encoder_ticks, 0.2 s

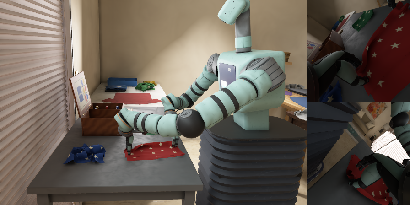R joints 28 37 -44 122 82 -79 -6, 322 -40 27, 0 7 -100, 0 100 7, 40, tips 13 13 104, 18 66 105, 3 65 106. L joints 63 26 -57 67 106 -69 -33, 531 6 13, 0 0 -100, 0 100 0, 40, tips 13 -13 104, 18 -65 105, 3 -66 105. Torso joints 217. Base. Camera 520 1014 478, -9 -97 -24, -100 8 3
2372,2474,1544,3439,2979,1147,1984,40,13,13,104,18,66,105,3,65,106,2769,2345,1399,2807,3257,1268,1669,40,13,-13,104,18,-65,105,3,-66,105,217,0,0,2048

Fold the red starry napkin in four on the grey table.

2372,2474,1544,3439,2979,1147,1984,40,12,13,104,18,66,105,3,65,106,2768,2344,1399,2805,3256,1269,1667,48,13,-7,104,18,-72,105,3,-72,105,216,0,0,2048
